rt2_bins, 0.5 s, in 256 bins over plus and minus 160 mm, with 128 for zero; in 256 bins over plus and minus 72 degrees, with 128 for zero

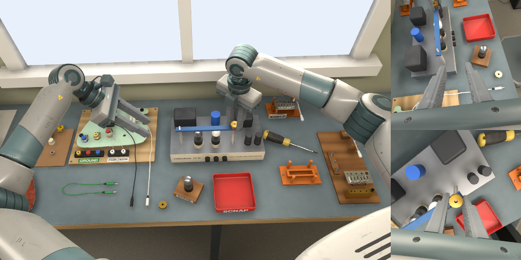R 675 56 168, 0 0 -100, -66 -75 0, 26. L 618 332 230, 1 -64 -76, -100 -2 0, 38. Base. Camera 39 163 957, 61 2 -79, 0 -100 -3

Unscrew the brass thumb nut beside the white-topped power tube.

0 128 128 128 128 128 234 255 128 128 128 128 128 128 180 128 128 128
